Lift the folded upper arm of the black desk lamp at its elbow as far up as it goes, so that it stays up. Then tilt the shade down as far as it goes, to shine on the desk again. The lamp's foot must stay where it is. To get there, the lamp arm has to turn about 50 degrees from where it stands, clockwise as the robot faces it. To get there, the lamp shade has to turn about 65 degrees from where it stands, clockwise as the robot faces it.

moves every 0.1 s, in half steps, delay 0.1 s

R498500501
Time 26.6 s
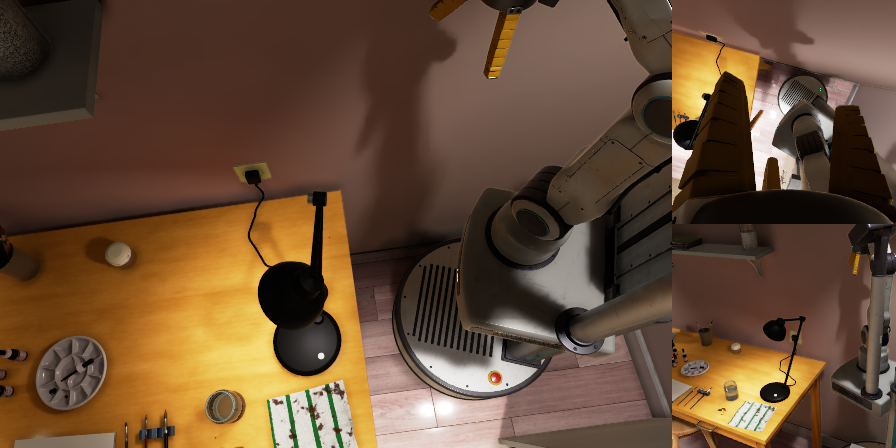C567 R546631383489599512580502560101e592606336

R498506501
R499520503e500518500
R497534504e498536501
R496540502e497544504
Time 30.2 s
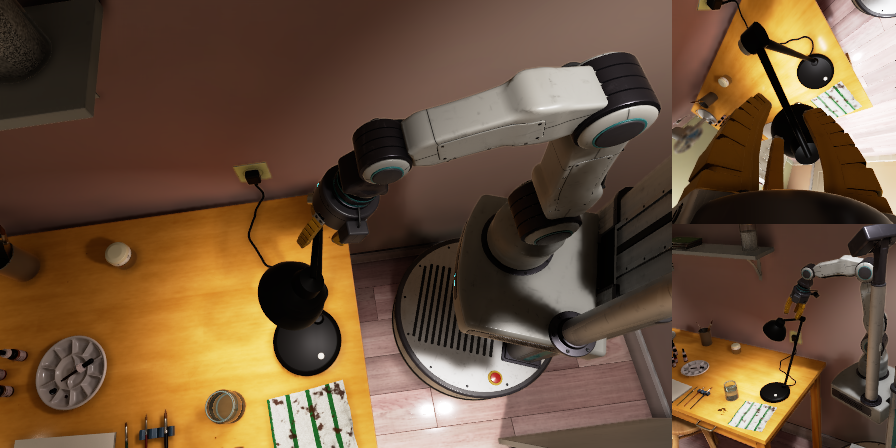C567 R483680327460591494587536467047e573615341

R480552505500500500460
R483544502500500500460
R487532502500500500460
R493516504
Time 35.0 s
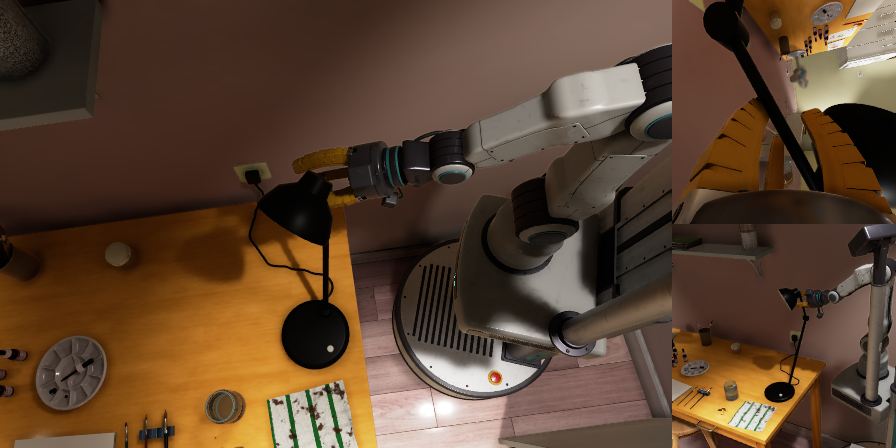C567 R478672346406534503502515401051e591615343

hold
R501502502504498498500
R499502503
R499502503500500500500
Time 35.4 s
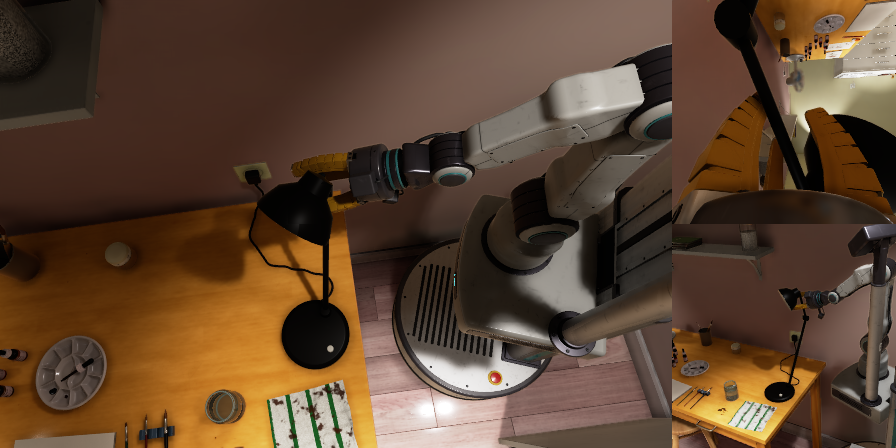C567 R478672345406534502506522403051e591615343

hold
hold
hold
hold
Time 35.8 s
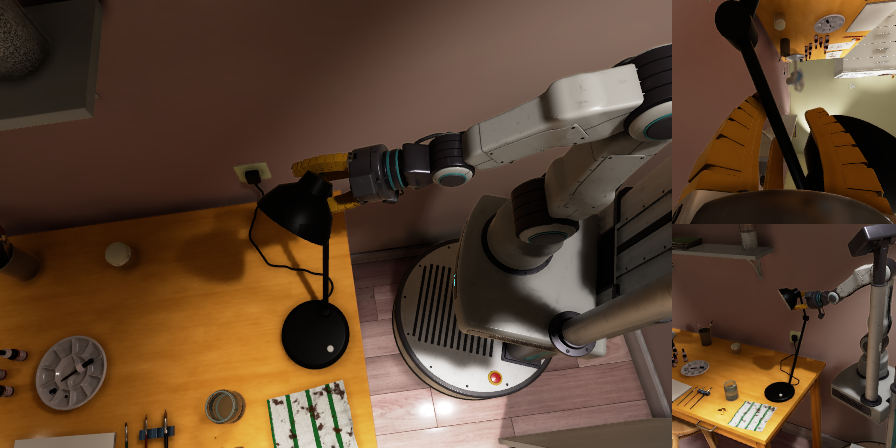C567 R478672345406534503505522403051e591615343

hold
R497500504
hold
hold
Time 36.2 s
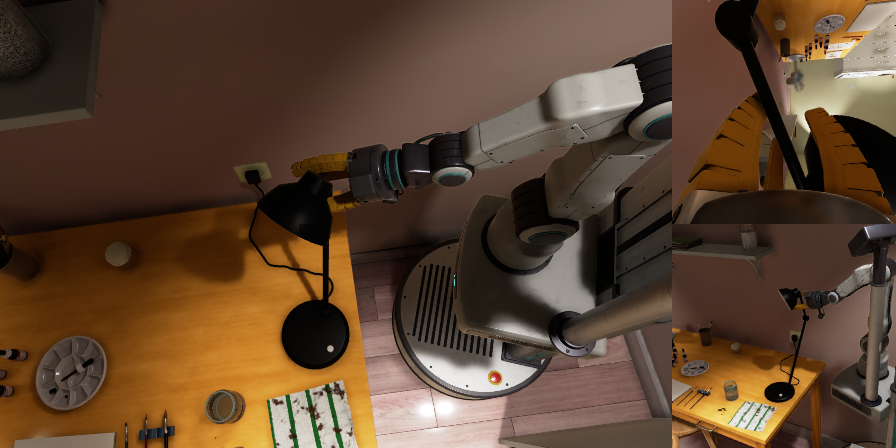C567 R478672346406534503505522403051e590615343

hold
R514494502499500498500
R534484501501500497500
R559468497503498496500
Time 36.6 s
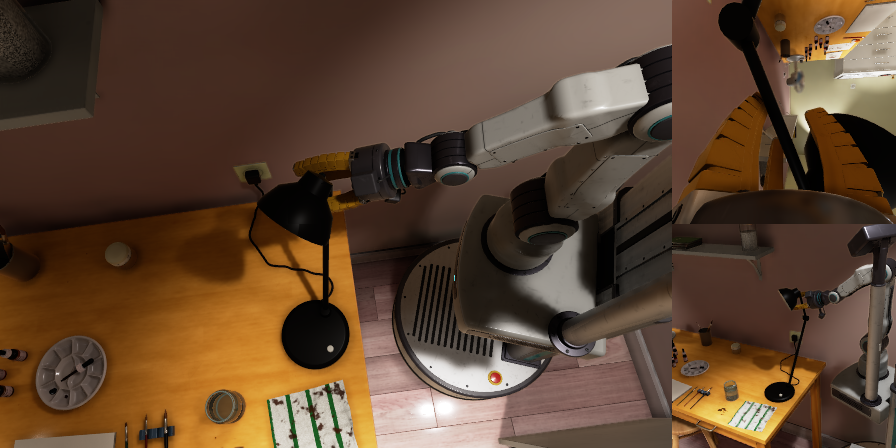C567 R482671345406535503506522403051e595615343

R572456493502496495500
R573440486504494496500
R562426480508490498540
R542414472512486501540
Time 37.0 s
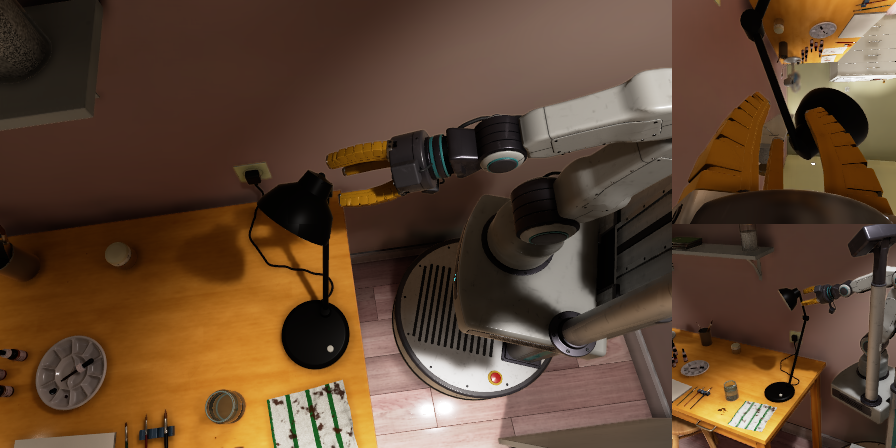C567 R497658342407537500510526404051e618621343

R522406467513482504540
R497404463515482508540
R478408464517482512540
R449424470517484512500
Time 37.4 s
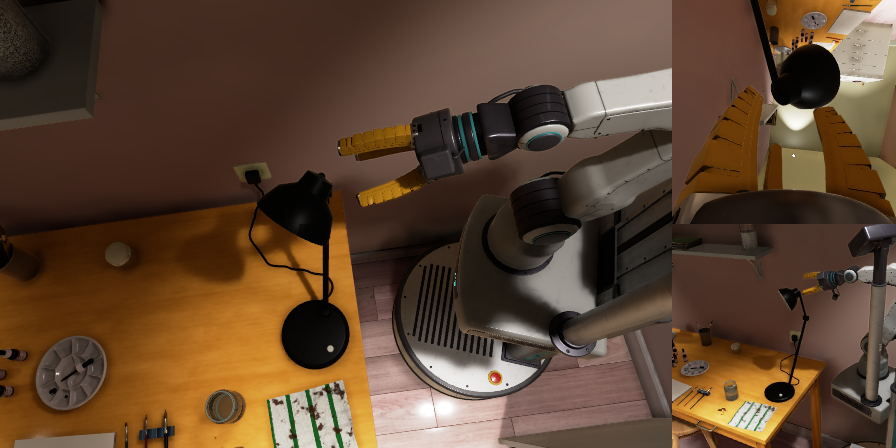C567 R498638335406532492521538410077e622623346

R424446478517488512500
R405476489514494511500
R402502500512498510500
R413518505509500509500
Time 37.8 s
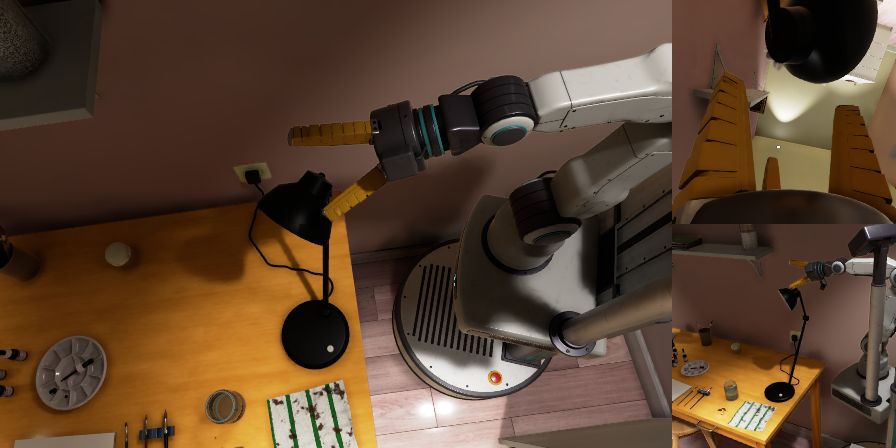C567 R480631332404527490522549416101e604617345

R432526507508500507500
R459528507509500504500
R480528505512498505500
R495524503516496505500
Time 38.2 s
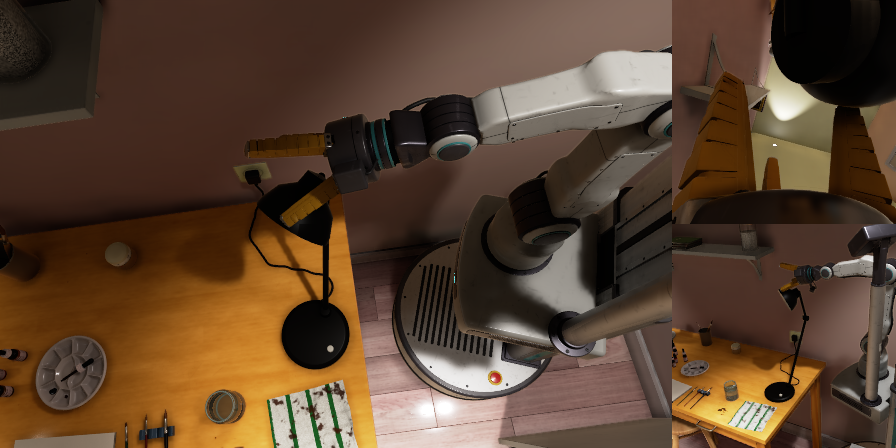C567 R470637332403523491521556420101e595615344

R496526500519496506500
R496524497521494505500
R498522496521494507500
R498522496521494507500
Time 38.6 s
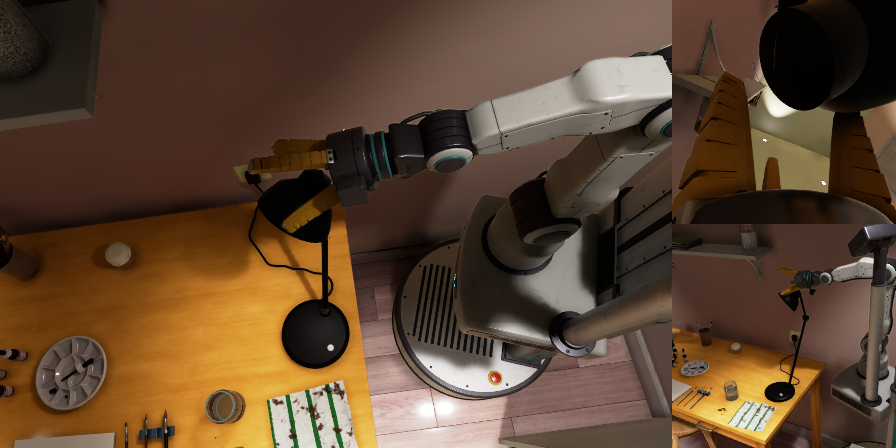C567 R470641330402520490521568430101e594615344

R498524496523494506500
R499524498524494508500
R498522501522496509500
R499520503519496506500
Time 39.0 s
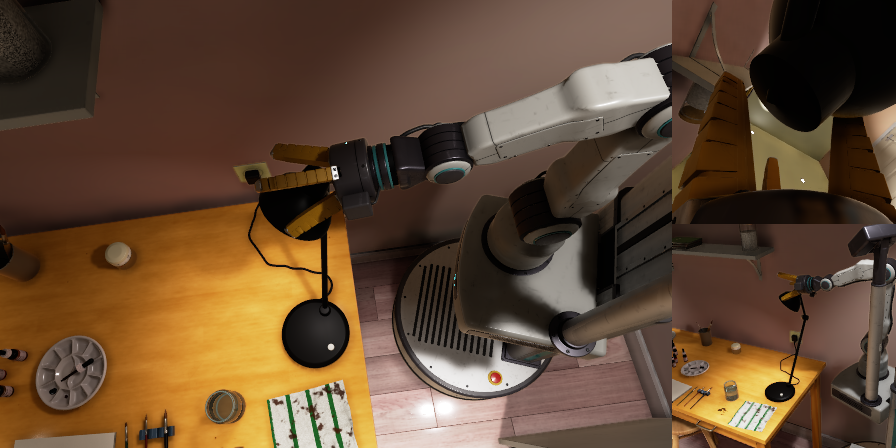C567 R470645329402516489519580443101e592615344

R499516503516498505500
R499510503511498504500
hold
R501498506491502500500
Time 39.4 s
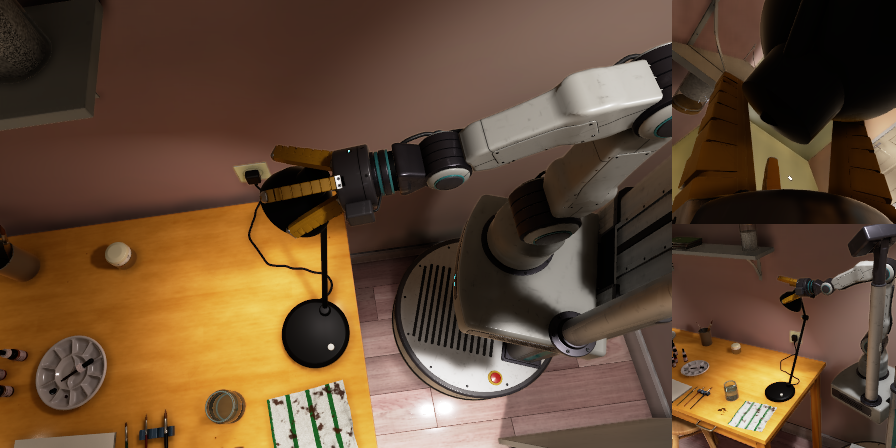C567 R471647329402514488518584449101e592615344

R503490510478504500500
R509484513472506503500
R518486518470506504500
R528492524470508506500
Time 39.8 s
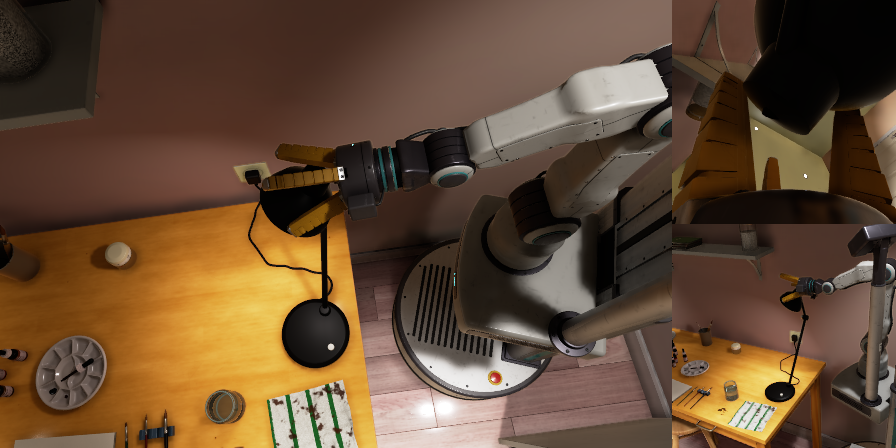C567 R473645331401511490515573434101e595615344

R533498530470508508500
R531504531473508509500
R528506529473508509491
R524508526473506509500
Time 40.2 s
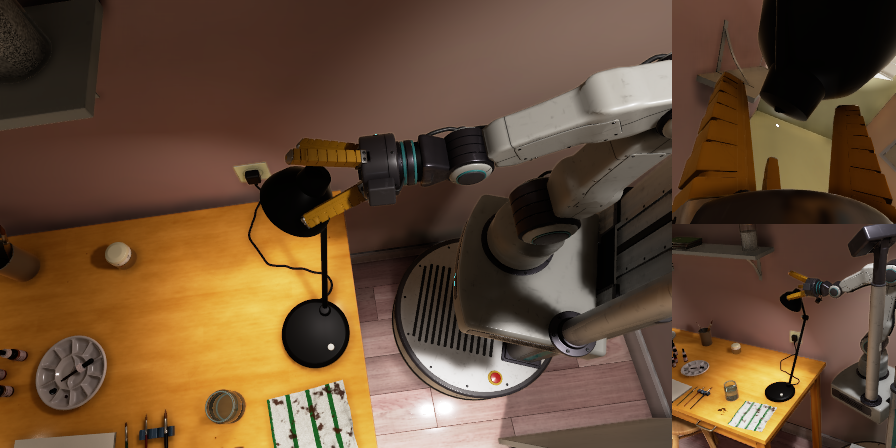C567 R480645337400503495506558419101e601616344

R520508521477506507500
R511506513486502503500
hold
hold
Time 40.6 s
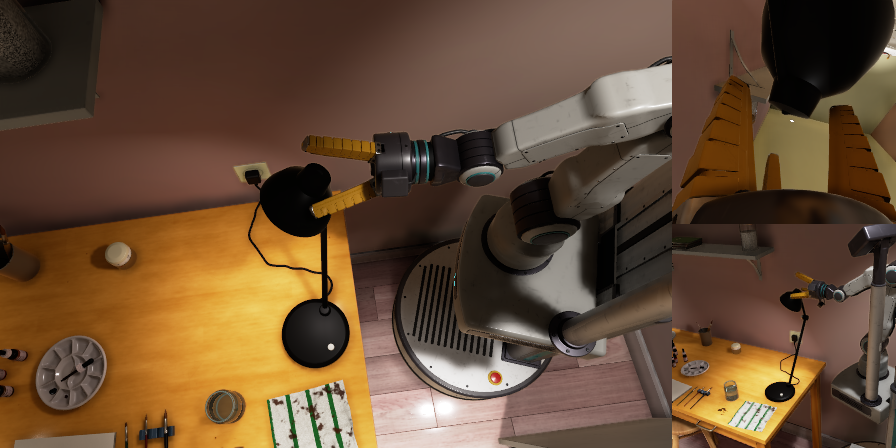C567 R483646339400499497503549413092e603616343

hold
hold
hold
hold
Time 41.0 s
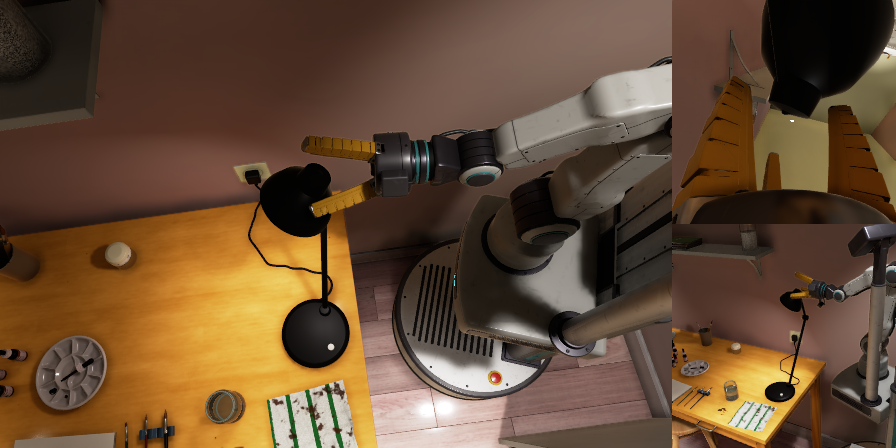C567 R483646339400499497503549413092e603616343

R496514506494500501460
R495524507489502501460
R494518505491500500460
R497506504497500499460
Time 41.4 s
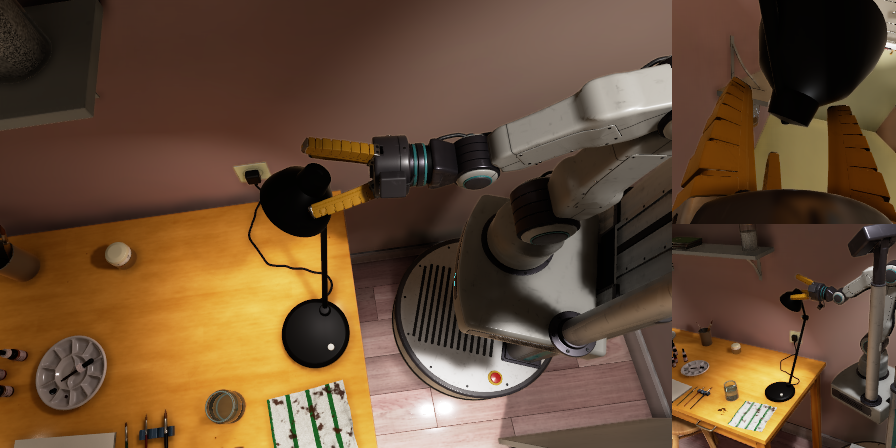C567 R482649340400499497502544410085e600616343

R499502503500500500460
R499500503500500500460
R497500504500500500460
R497500504500500500460
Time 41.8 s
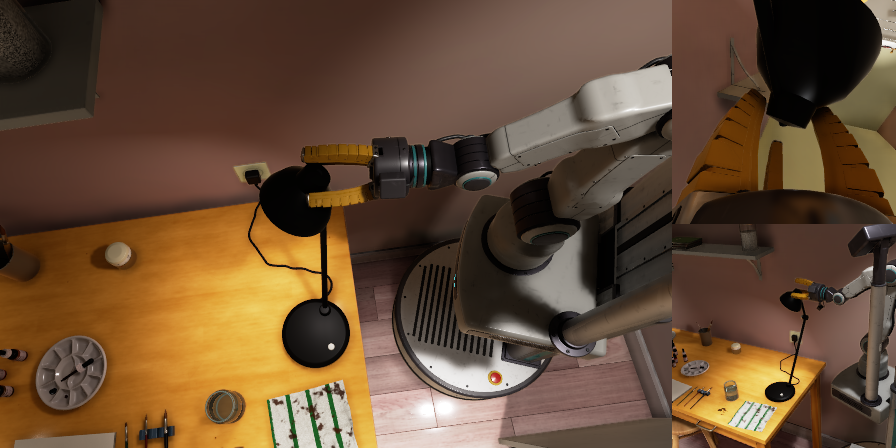C567 R483649340400499497502544410057e600616343

R497500504500500500490
R498500505500500500490
R498500505500500500490
hold
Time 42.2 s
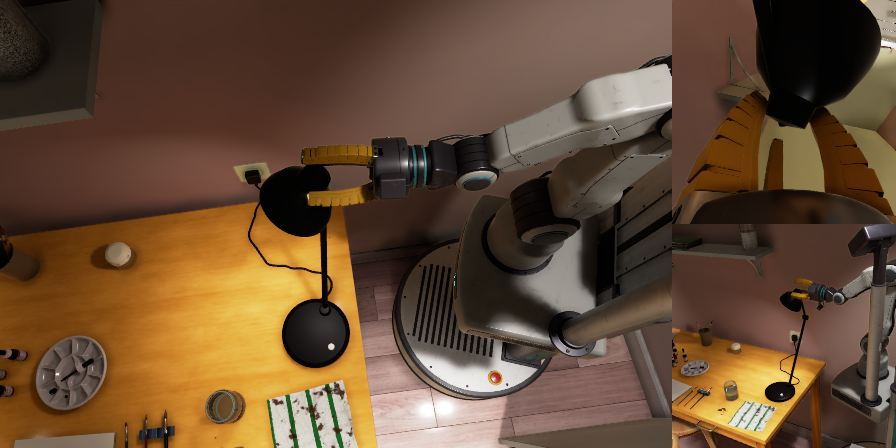C567 R483649339400499497503544410055e600616343

hold
hold
hold
R496498511513502500500
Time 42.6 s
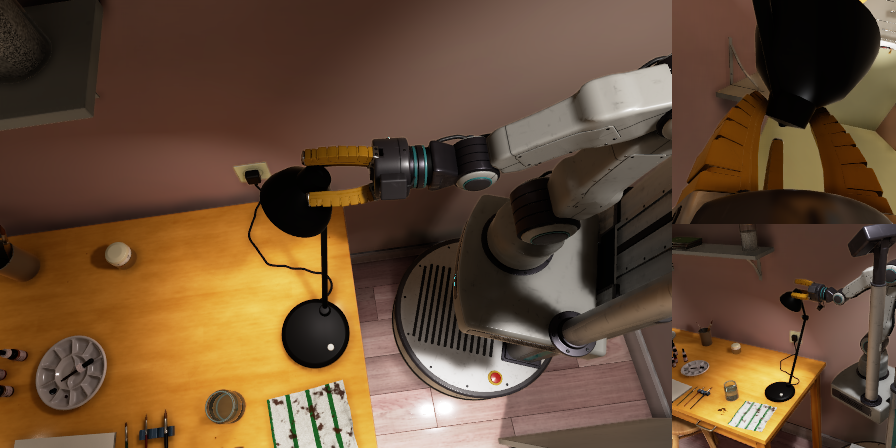C567 R483649339400499497503544410055e600616343

R495496512527502500500
R495496512536502500500
R496496509538502501500
R497496508538502501500
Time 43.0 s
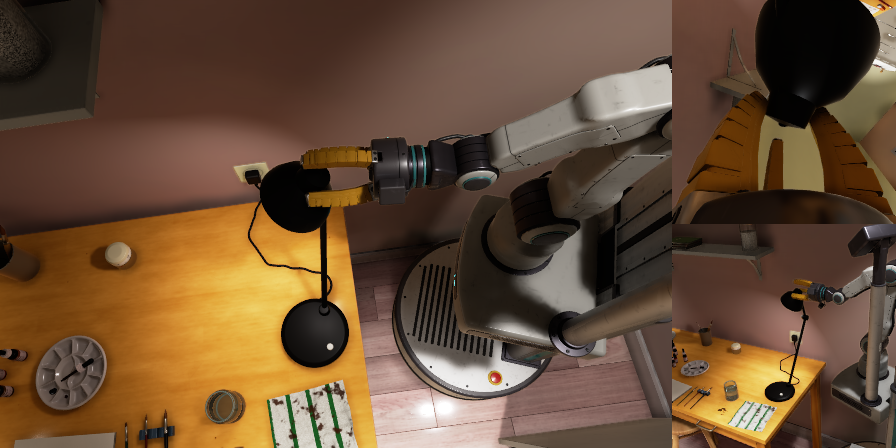C567 R482650339400500497503564423055e600616343

R498496505536500500500
R498496505534500501500
R498498505532500502500
R496500509524502499500
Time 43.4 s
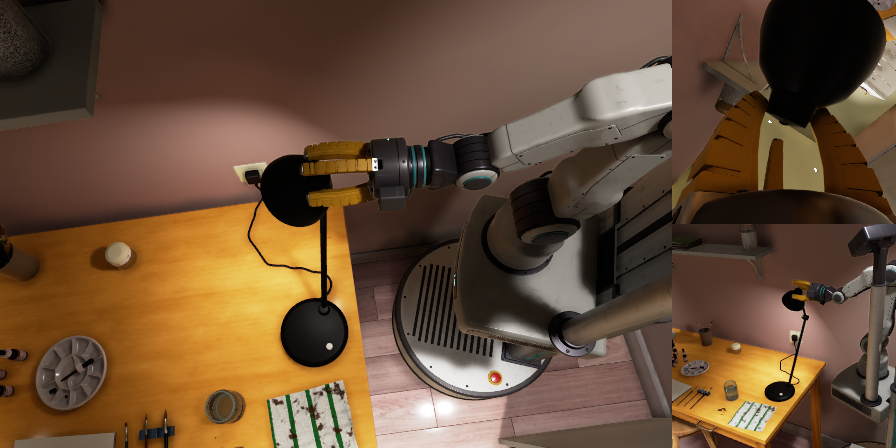C567 R482649338400500496503579439056e600616343

hold
hold
hold
R498502510496502500528
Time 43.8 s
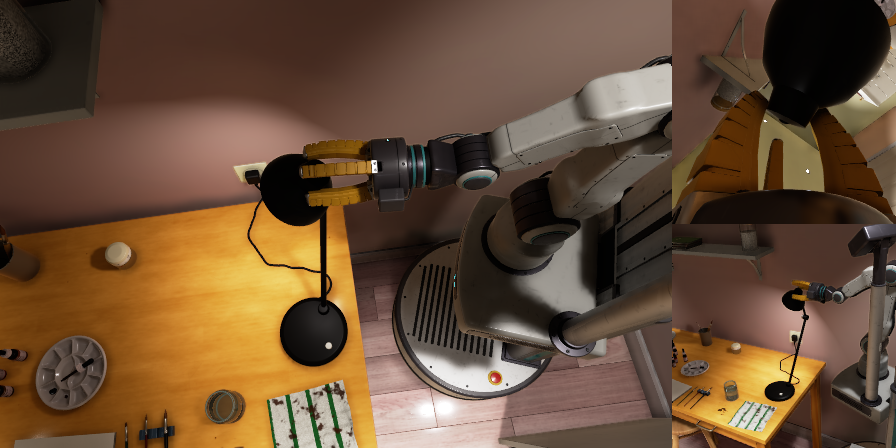C567 R482649338400501496503581441056e601616343

R500500509485502501500
R500502509478502500500
R500500509476502501500
R499492507485502496500
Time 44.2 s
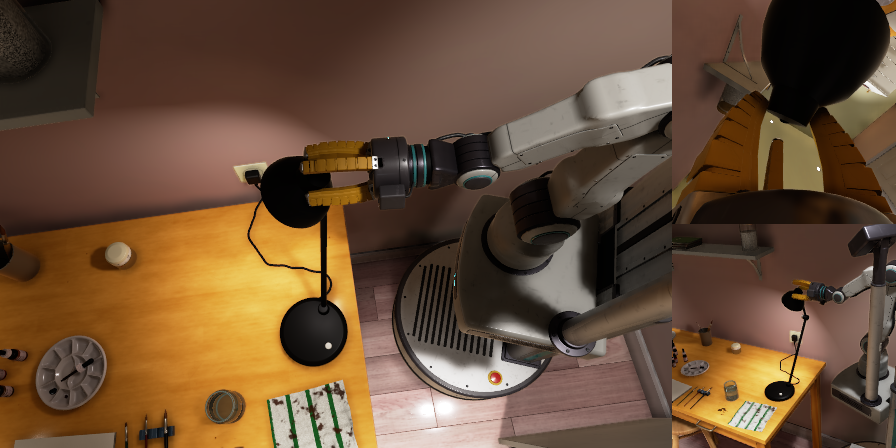C567 R482649339400500496503571430062e601616343

R503478505494500492500
R511464504499500485500
R520456504502500477500
R529452504501500470500
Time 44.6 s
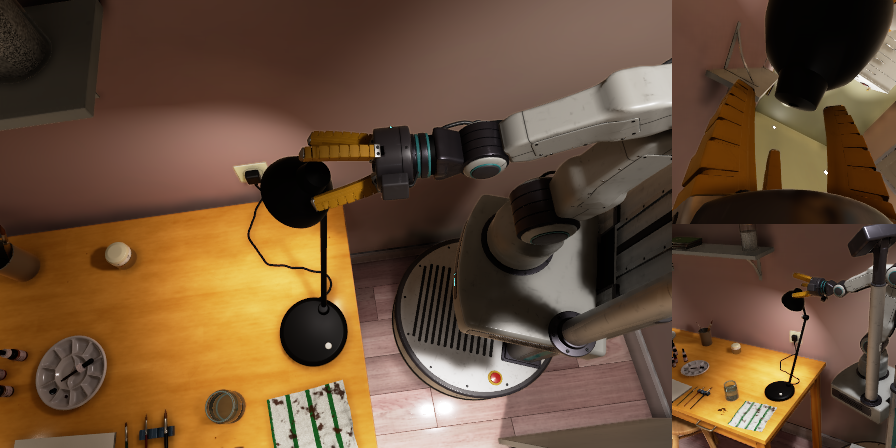C567 R485642339401511496510569429086e609618344

R534454505500500469500
R538458505502500468500
R538462505502500468500
R536470505501500470500
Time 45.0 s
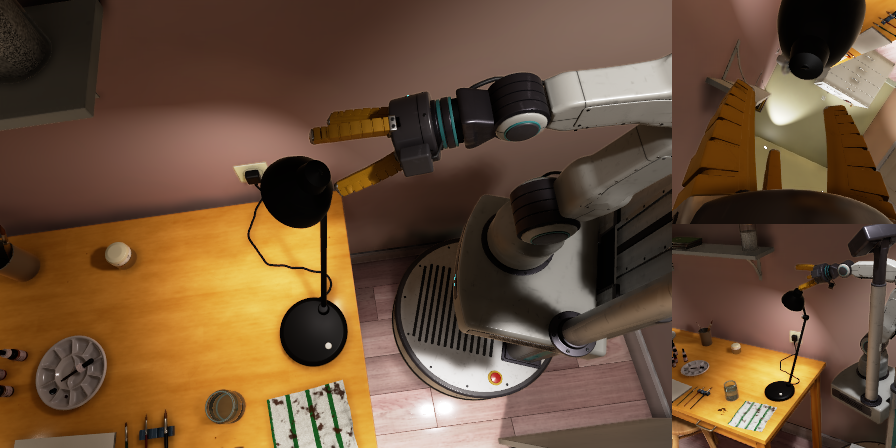C567 R493632339406534497526566429086e616620344

R530478503499500476500
R517488503500500487500
hold
hold
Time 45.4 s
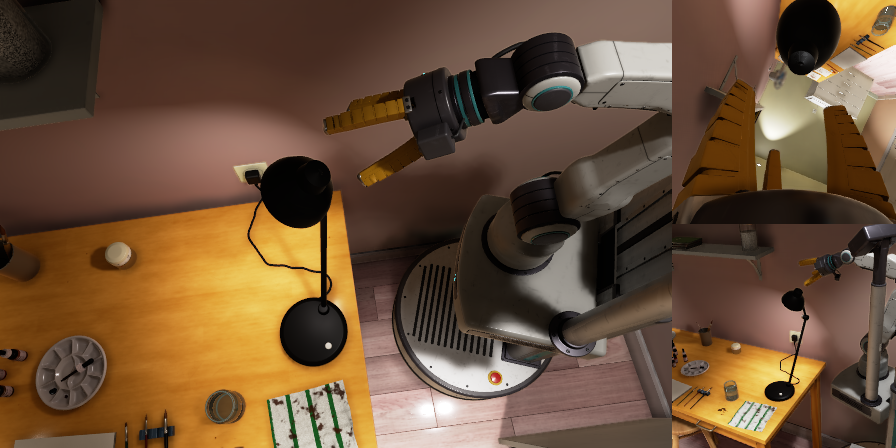C567 R498628340410544497533563429086e616620344

hold
hold
hold
R487508502502498508490
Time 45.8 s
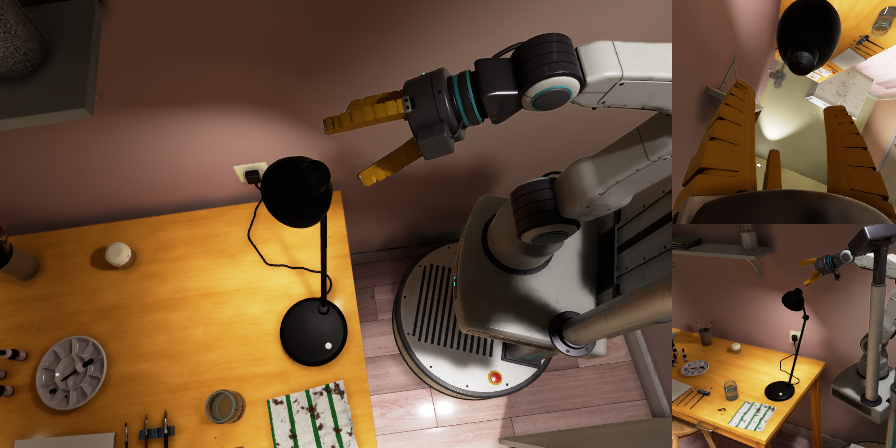C567 R498629340410544497533563429086e616620344

R474514502504498518500
R465522502504498527500
R462526504506498530500
R461530502507498532500
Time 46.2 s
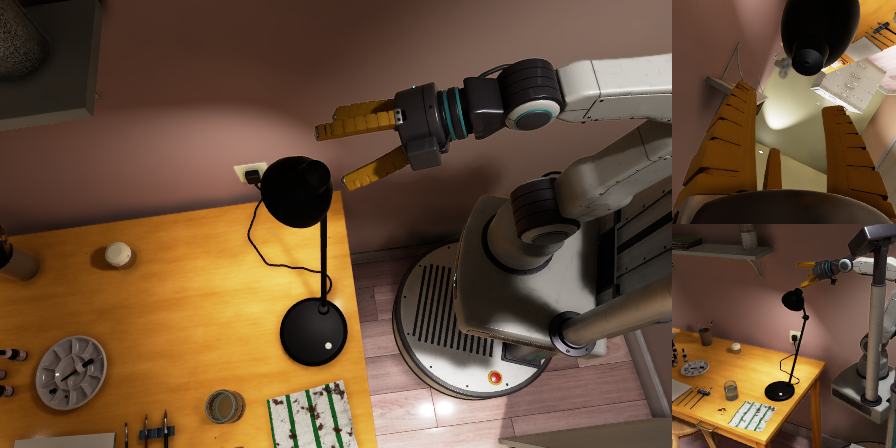C567 R491633339404527497522570432077e616620344

R461530502508498534500
R461536502506500535500
R463540503505500533500
R477548503497500521500
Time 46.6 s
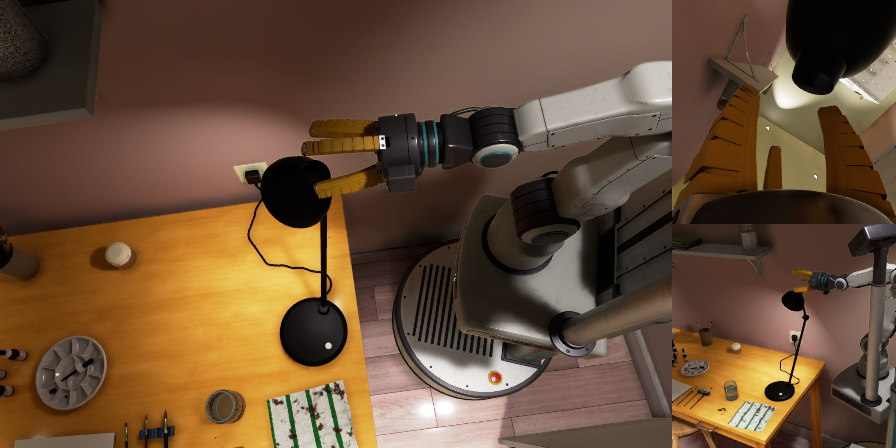C567 R483641339400503497504577436076e607617343

R490550503488500508460
R497538504483500502460
R499524503482500500460
R499510503487500500500
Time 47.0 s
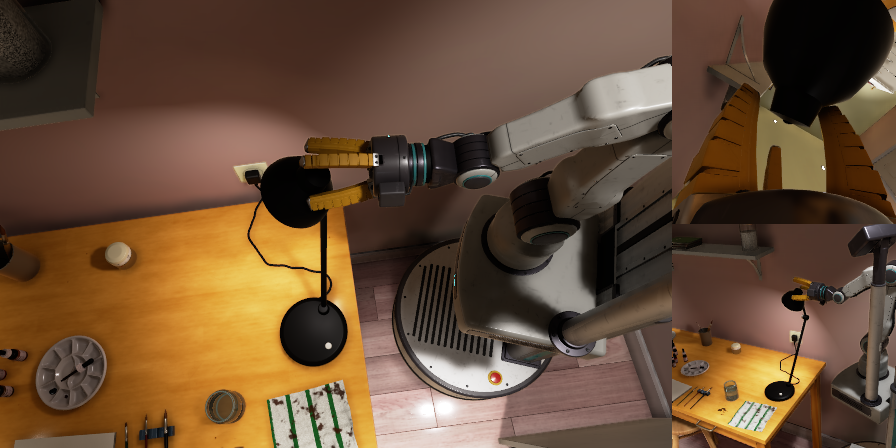C567 R482649339400499497502570428076e600616343

R499504503
R497500504500500500460
R497500504502500499460
R497500504500500500490
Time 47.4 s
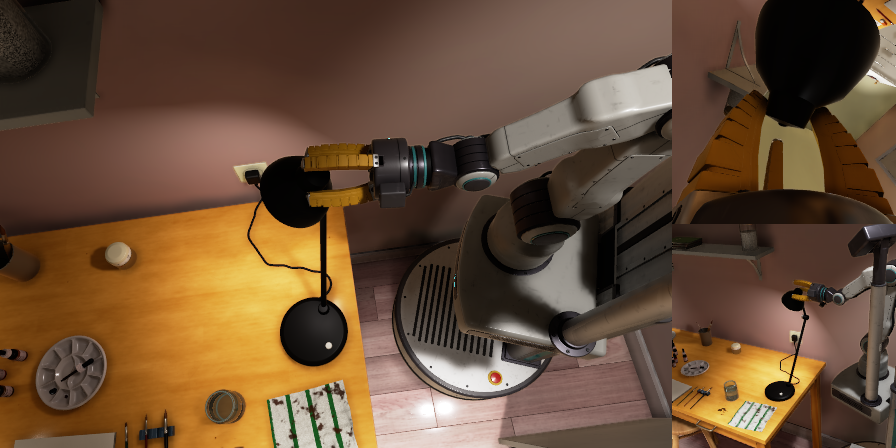C567 R483650339400499497502568427056e600616343

R496500506500500500490
R496500506500502500490
R495500507501502502490
R496500509501502502490
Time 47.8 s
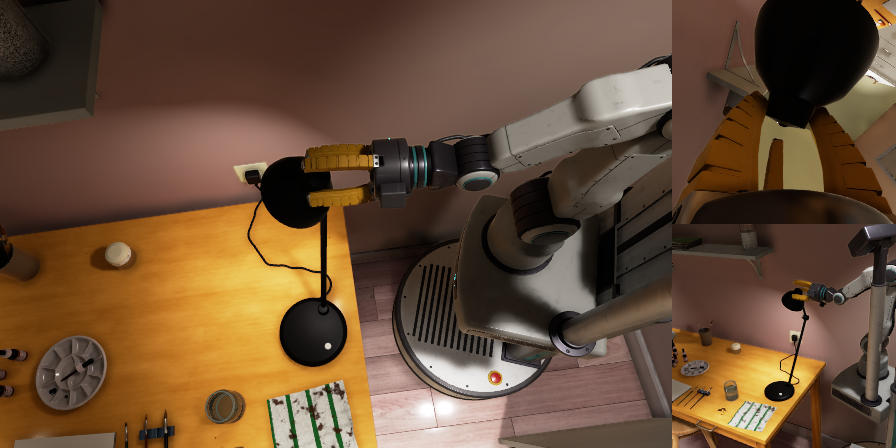C567 R483650339400499496502568427055e600616343

hold
hold
R496500509511502499500
R496498509520502499500
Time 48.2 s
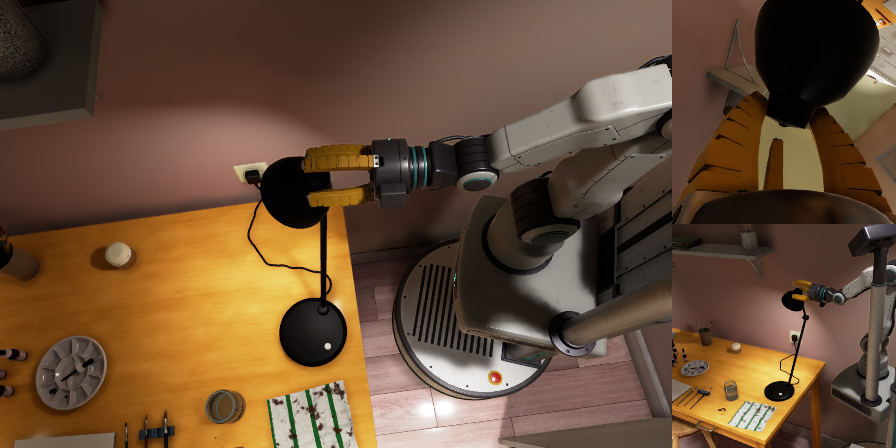C567 R483650339400500496502570428055e600616343

R496498509525502501500
R496498509527502500500
R496500511527502500500
R496500511524502499500
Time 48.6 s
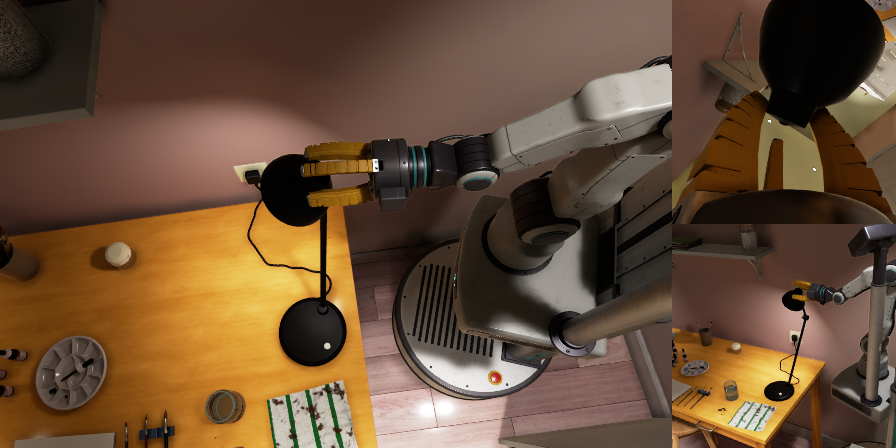C567 R482649338400500496502579439056e600616343

R497502513520502499500
R497502513515502499500
hold
R496502511
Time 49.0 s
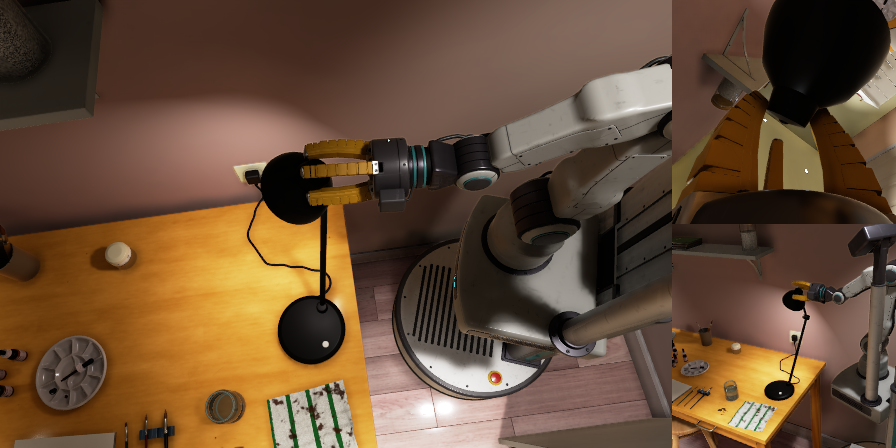C567 R482649339400500496503582443056e600616343

hold
hold
R496502511504502498524
R498500510497502499500
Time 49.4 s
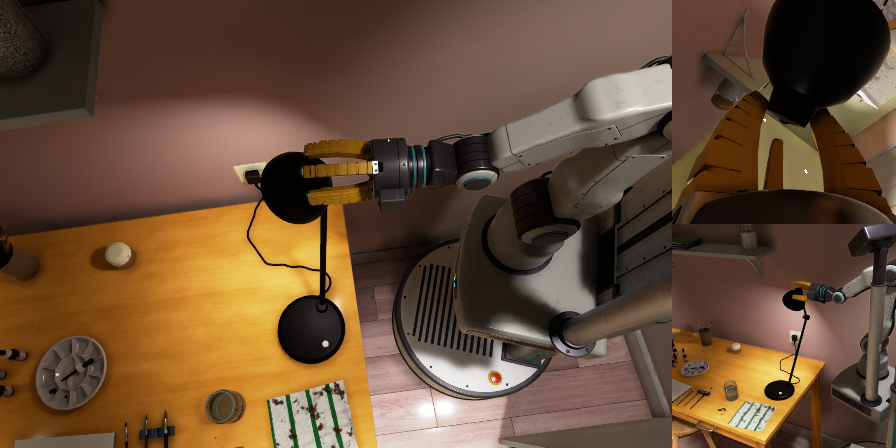C567 R482649339400501496503582443056e600616343

R497500508494502501500
R497500508492502502500
R497500508491502500500
R498500505491502500500
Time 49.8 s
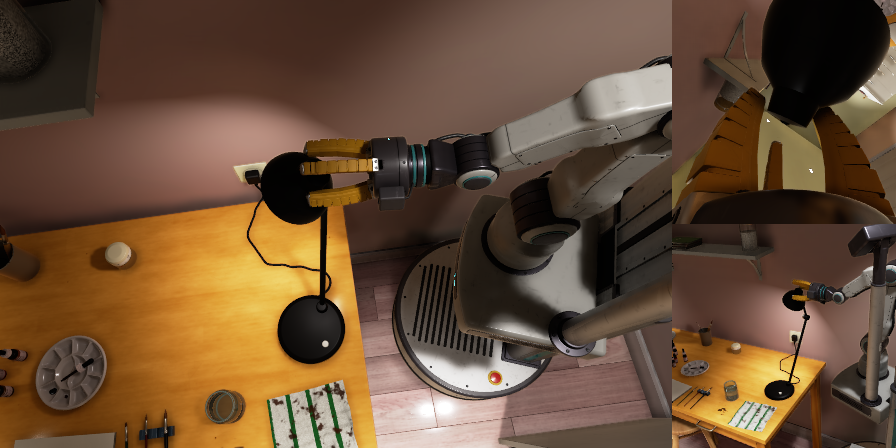C567 R482649339400500497502578438072e600616343

R498500505494500501500
R500500504495500498500
R511492504496500488500
R524482504499500480500
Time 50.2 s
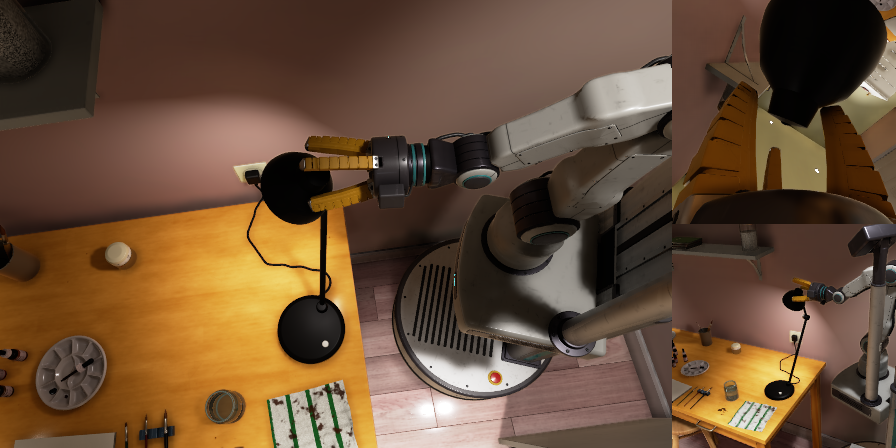C567 R483649340400504497505576435081e603616343

R538480504499500471500
R544486503501500466500
R547492504502500463500
R546500502500500464500
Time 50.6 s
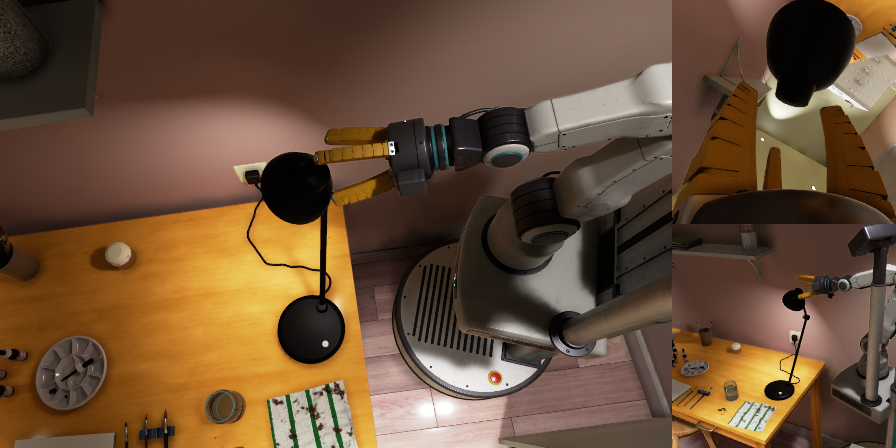C567 R493645340404526497522573435081e617620344

R541516497497500463500
R535532494495500462477
R526550489491500464500
R519564484488502466500
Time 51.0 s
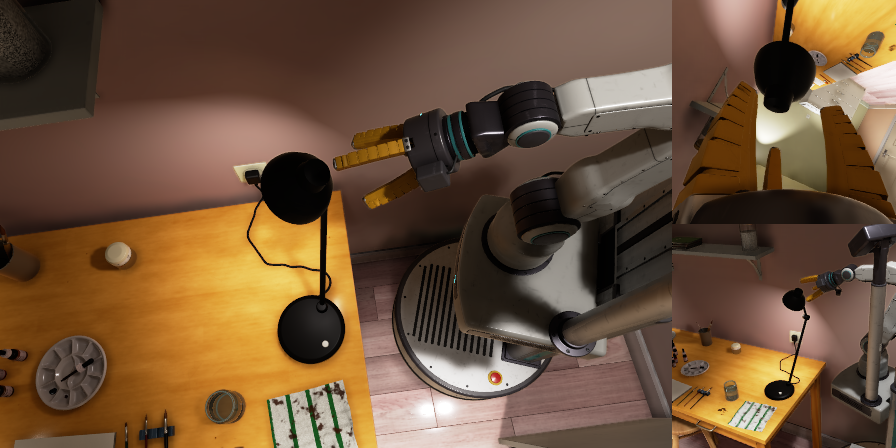C567 R501651338414550496540562433079e619621345

R513580480486504467500
R508588476484504468500
R503590474484506472500
R501586475486506476500
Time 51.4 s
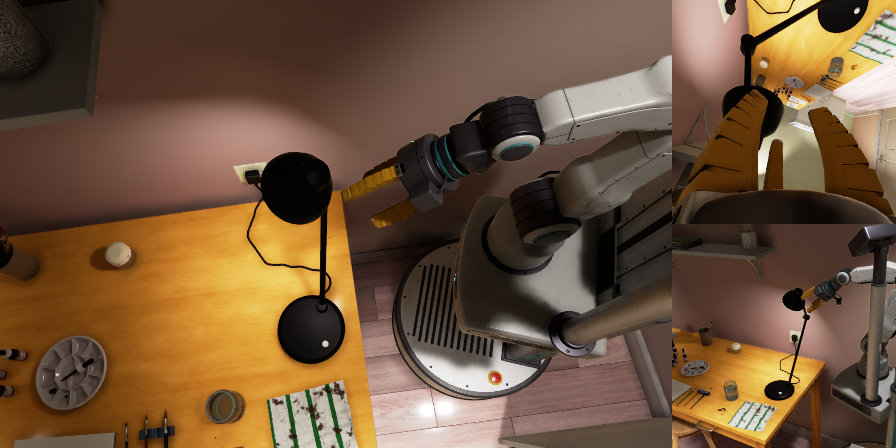C567 R503669333427568492549544425059e613619346

R498574479488506479500
R498556483492504484500
R498530492496502491500
R499510498
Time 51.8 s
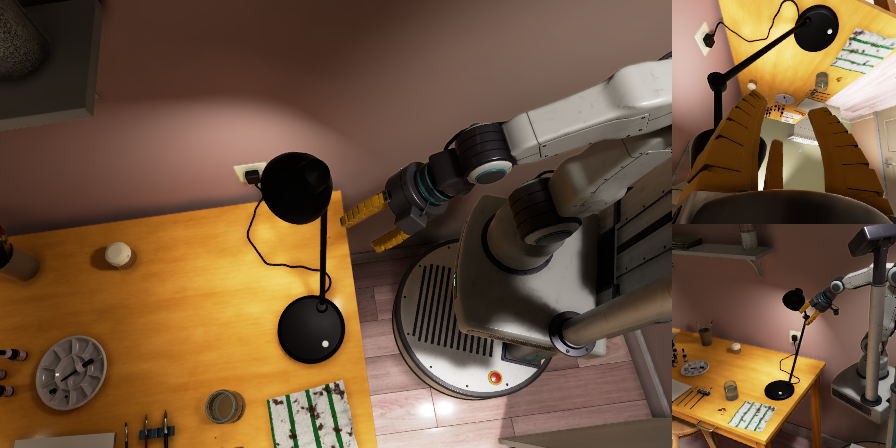C567 R503681330435575490551533421059e605617346

hold
hold
hold
R499504503
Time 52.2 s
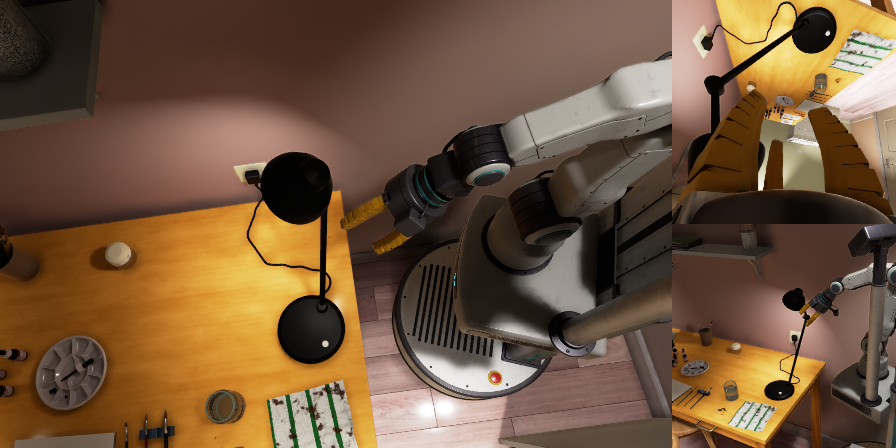C567 R503681329435576490551533421059e605617346

R499512503e502512499
R499520503e502524499
R498526501e502532499
R496534502e500536500
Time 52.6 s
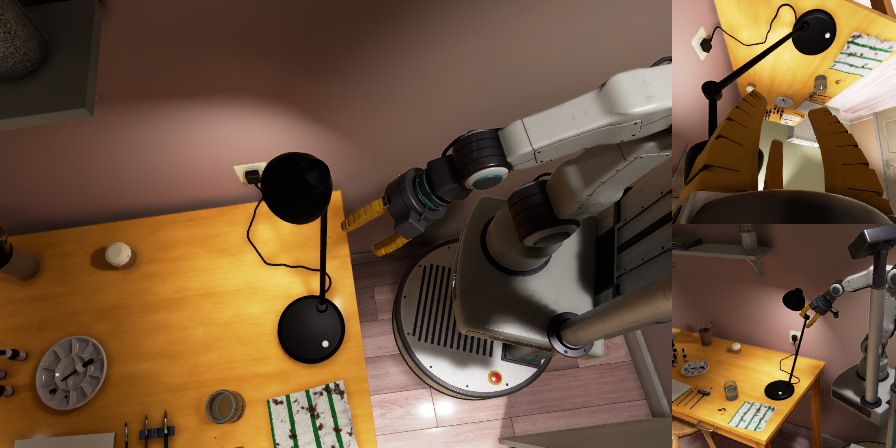C567 R503686329435575490551533421059e605621346

R497544504e500540500
R499550503e498542501
R499552503e497542499
R498546501e500542500
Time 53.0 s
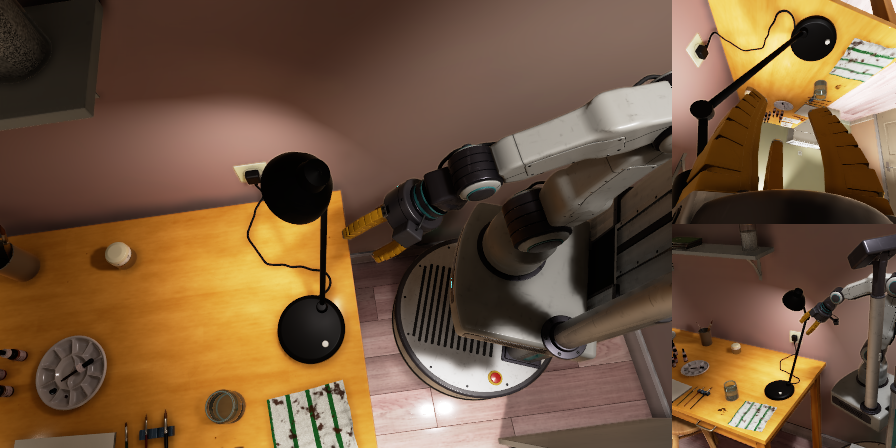C567 R503696329435576490551533421059e605630346

R499544503e500542500
R499542503e500542500
R499542503e500542500
R498540501e500542500
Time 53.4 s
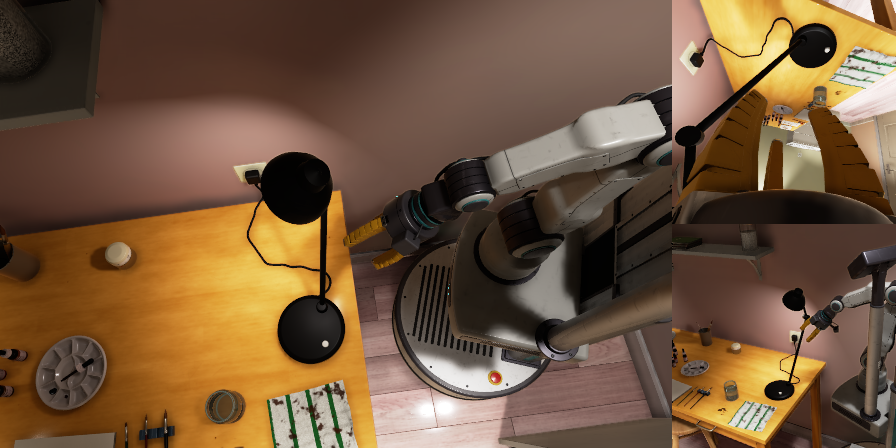C567 R503706329435575490551533421059e605639346

R498540501e500542500
R497542504e500542500
R497542504e500542500
R499544503e500542500
